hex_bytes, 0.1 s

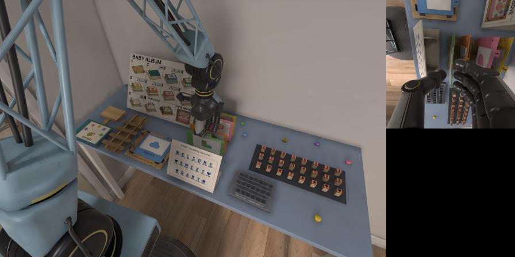R 25 557 519, 2 100 5, 43 -5 90, 15, tips 0 -22 176, 30 17 178, 0 17 178, -30 17 178. Base. Camera 1540, -3 73 68, 100 4 0

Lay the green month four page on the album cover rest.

7D38098437F57FE7FEE7F800800800800800800800800800800800800800800800
